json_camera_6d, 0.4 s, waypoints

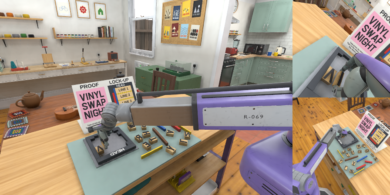R -207 226 744, 3 95 32, -57 -25 78, 17, tips 15 21 122, 15 74 123, 7 33 73, -8 28 66, -17 31 58. Base. Camera 550, 1 -92 -38
{"arm": {"position": [-0.207, 0.226, 0.744], "rotation": [-0.819, 0.208, -0.535, -0.573, -0.248, 0.781], "gripper": 0.017, "thumb": [0.015, 0.021, 0.122], "index": [0.015, 0.074, 0.123], "middle": [0.007, 0.033, 0.073], "ring": [-0.008, 0.028, 0.066], "little": [-0.017, 0.031, 0.058]}, "base": [0.000, 0.000, 0.000]}

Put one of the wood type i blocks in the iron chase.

{"arm": {"position": [-0.210, 0.243, 0.752], "rotation": [-0.819, 0.208, -0.535, -0.573, -0.249, 0.781], "gripper": 0.002, "thumb": [0.016, 0.031, 0.120], "index": [0.016, 0.065, 0.122], "middle": [0.007, 0.032, 0.074], "ring": [-0.008, 0.028, 0.066], "little": [-0.017, 0.031, 0.059]}, "base": [0.000, 0.000, 0.000]}
